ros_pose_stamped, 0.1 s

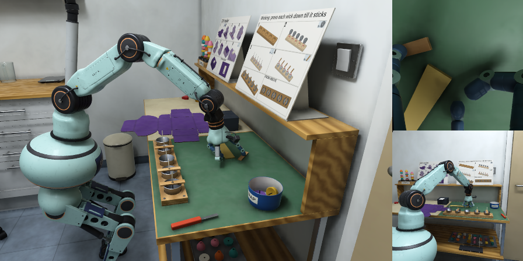R 553 -290 2, 21 1 -98, -98 0 -21, 65, tips 0 -84 146, 16 9 108, -17 9 109. Base. Camera 255 -1170 503, 19 91 -38, 98 -21 -1
pose: {position: {x: 0.5529, y: -0.2899, z: 0.0021}, orientation: {x: -0.704, y: 0.702, z: -0.075, w: 0.078}}
gripper: {position: 0.0653}
thumb: {thumb_x: 0.0000, thumb_y: -0.0841, thumb_z: 0.1455}
index: {index_x: 0.0163, index_y: 0.0094, index_z: 0.1082}
middle: {middle_x: -0.0166, middle_y: 0.0094, middle_z: 0.1091}
base: {forward: 0.0000, left: 0.0000, turn_left: 0.000}

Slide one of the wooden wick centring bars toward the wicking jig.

pose: {position: {x: 0.5326, y: -0.3049, z: 0.0010}, orientation: {x: -0.704, y: 0.703, z: -0.071, w: 0.074}}
gripper: {position: 0.0637}
thumb: {thumb_x: 0.0000, thumb_y: -0.0809, thumb_z: 0.1468}
index: {index_x: 0.0162, index_y: 0.0098, index_z: 0.1078}
middle: {middle_x: -0.0167, middle_y: 0.0096, middle_z: 0.1094}
base: {forward: 0.0000, left: -0.0001, turn_left: 0.000}
